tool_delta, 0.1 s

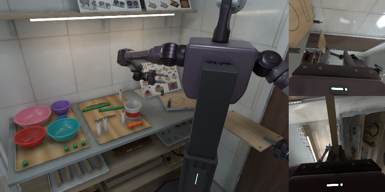R 748 773 897, -50 1 86, -1 100 -2, 12. L 163 576 1336, 97 0 -26, 0 -100 0, 44. Base. Camera 823, 1 48 88, 100 -2 0

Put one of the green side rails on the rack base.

R501500500501500500488 L492491481510494505500 B500500500
